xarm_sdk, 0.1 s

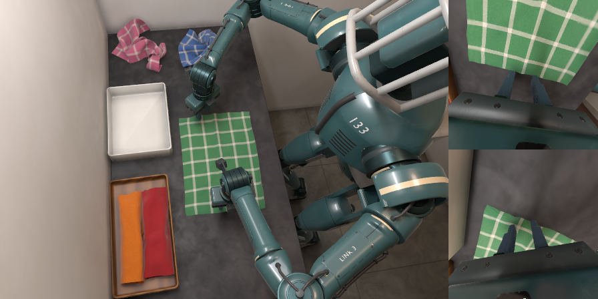R 429 -231 35, -1 0 -100, -80 -60 1, 31. L 396 104 49, 2 1 -100, -100 1 -2, 34. Camera 511 372 1063, -12 -40 -91, -99 15 6
right.set_servo_cartesian([428.5, -230.8, 34.7, 179.7, 0.3, -53.0])
right.set_gripper_position(240)
left.set_servo_cartesian([395.9, 104.3, 48.6, -179.1, 0.4, -90.5])
left.set_gripper_position(266)

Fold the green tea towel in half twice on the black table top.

right.set_servo_cartesian([417.7, -228.8, 34.7, 179.7, 0.3, -61.4])
left.set_servo_cartesian([395.6, 103.4, 45.6, -179.1, 0.4, -90.7])
